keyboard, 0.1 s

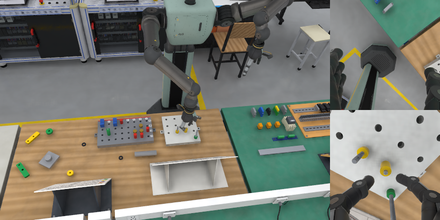R 185 1295 954, 0 100 0, 68 0 73, 35, tips 0 -27 145, 23 102 129, 0 26 147, -23 103 129. L 554 1025 1211, 0 100 0, -59 0 -81, 126, tips 0 76 145, 23 -74 147, 0 -74 147, -23 -74 147. Base. Camera 1379, 3 77 64, 100 -4 0

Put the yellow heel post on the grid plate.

R> a1 f10 w1
